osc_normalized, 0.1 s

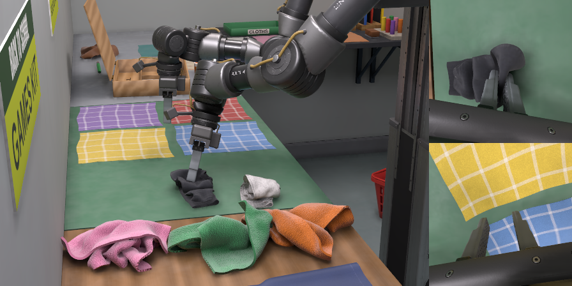R 491 -313 887, 6 -1 -100, -17 -99 0, 36. L 476 -15 831, 30 27 -92, -18 -93 -33, 9. Base. Camera 705 1404 1437, -18 -92 -34, -98 20 -1

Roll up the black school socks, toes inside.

[0.000, 0.000, 0.000, 0.000, 0.000, 0.000, 0.35, 0.000, -0.015, 0.009, -0.057, -0.002, 0.027, 0.92, 0.000, 0.000, 0.000]
